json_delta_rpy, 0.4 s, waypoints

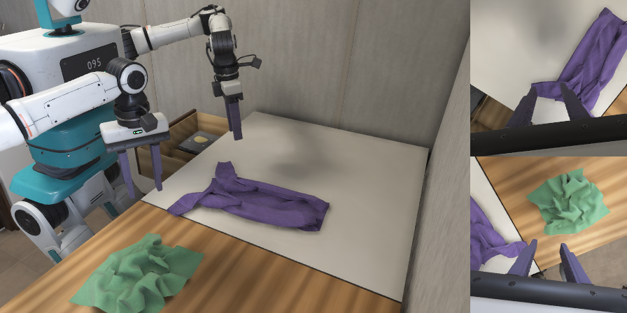R 404 -185 955, 0 0 -100, -65 -76 0, 51. L 481 163 951, 11 5 -99, 59 -81 2, 52. Base. Camera 841 -700 1417, -33 79 -51, 92 38 -1

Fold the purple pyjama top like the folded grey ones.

{"right": {"position": {"x": 2.1, "y": 49.8, "z": -19.3}, "rotation": {"roll": 0.0, "pitch": -0.2, "yaw": -18.7}, "grip": 0.42}, "left": {"position": {"x": -21.5, "y": 11.0, "z": -26.3}, "rotation": {"roll": -1.1, "pitch": 3.5, "yaw": 23.8}, "grip": 0.43}, "base": {"forward": -0.2, "left": 0.0, "turn_left": 0.0}}
